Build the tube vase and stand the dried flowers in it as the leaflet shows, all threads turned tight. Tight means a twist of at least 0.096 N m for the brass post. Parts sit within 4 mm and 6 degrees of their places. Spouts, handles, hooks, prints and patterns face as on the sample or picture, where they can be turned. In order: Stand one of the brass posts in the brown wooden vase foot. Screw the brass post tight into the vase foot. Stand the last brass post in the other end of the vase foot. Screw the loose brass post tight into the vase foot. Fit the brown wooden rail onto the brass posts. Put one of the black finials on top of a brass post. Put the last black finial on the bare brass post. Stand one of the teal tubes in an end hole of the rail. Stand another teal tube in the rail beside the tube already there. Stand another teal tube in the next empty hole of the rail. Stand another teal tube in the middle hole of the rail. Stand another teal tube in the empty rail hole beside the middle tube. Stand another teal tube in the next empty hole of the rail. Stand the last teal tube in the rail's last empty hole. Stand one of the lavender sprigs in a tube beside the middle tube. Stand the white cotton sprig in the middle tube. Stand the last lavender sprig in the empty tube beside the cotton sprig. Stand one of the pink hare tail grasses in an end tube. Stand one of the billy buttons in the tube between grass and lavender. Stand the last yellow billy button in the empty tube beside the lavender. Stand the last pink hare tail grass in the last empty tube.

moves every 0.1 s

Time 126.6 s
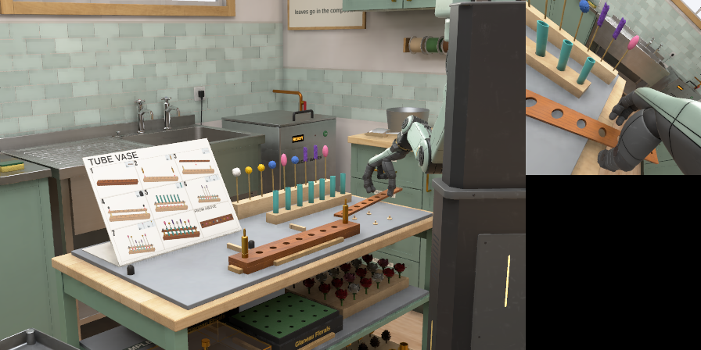C513 R602638795501600500434501575063t519515649i531597650m508596650r487548580e622587690

Rt500501500i500499500m500499500r500500499
Rm500501500r500501500
R500500500500499500500r500500501
R500496503500492501500t500499500
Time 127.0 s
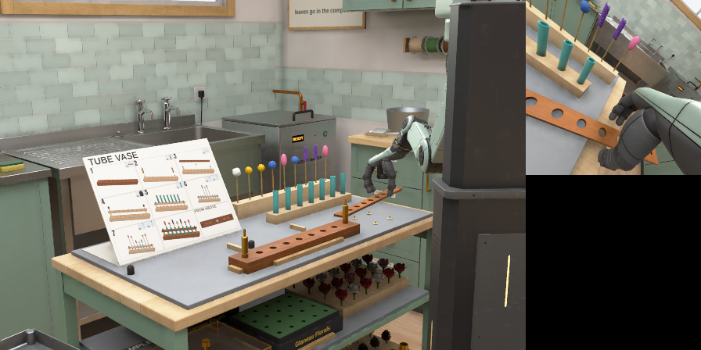C513 R602637795500600500432500574061t519516649i531596650m508596650r487549580e622587690

R500493505500485501500
R500498505500486501500
R500506504500490501500
R500505502500495500500
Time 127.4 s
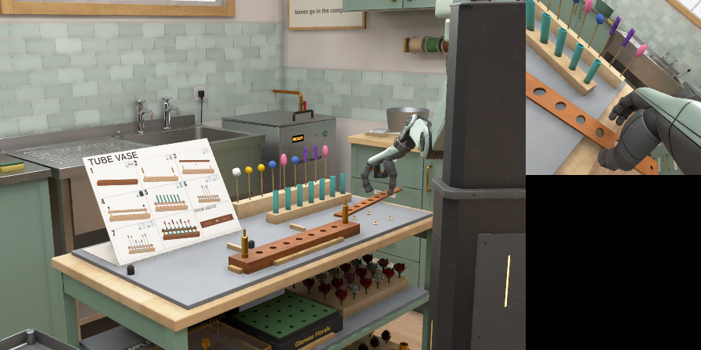C513 R602638797499600500420499560061t519516649i531596650m508596650r487548580e624578697

hold
hold
R501505500500499500500t500504500i500497500m500497500
R502511501500498500500t500505500i500495500m500495500
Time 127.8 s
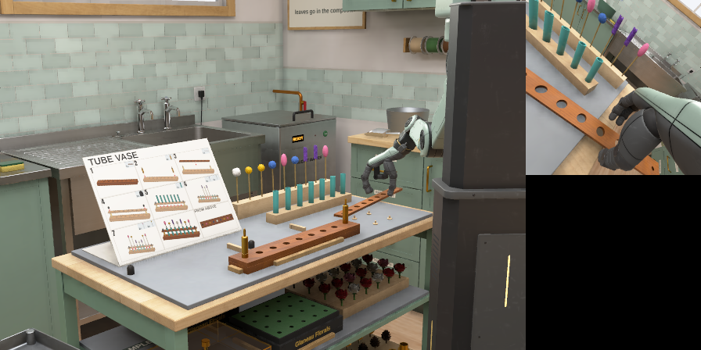C513 R602639797500600500419500558058t519518649i531595650m508595650r487548580e624577698

R501512501t500505500i500495500m500495500
R500510500t500504500i500495500m500495500
R500507500t500504500i500495500m500495500
R500505500501500500500t500504500i500495500m500495500
